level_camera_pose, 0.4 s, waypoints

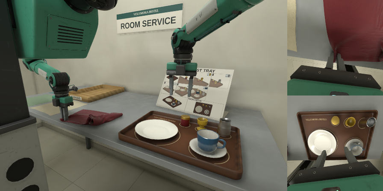R 149 143 592, 0 100 0, 93 0 -36, 60. L -425 322 752, 0 100 -1, 86 0 -51, 11. Base. Camera 335, 0 25 97, 100 0 0
R537536398500600500593500464060 L394580438500600499586500449011 B500500500

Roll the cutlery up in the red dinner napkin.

L394581438500600499586500449007
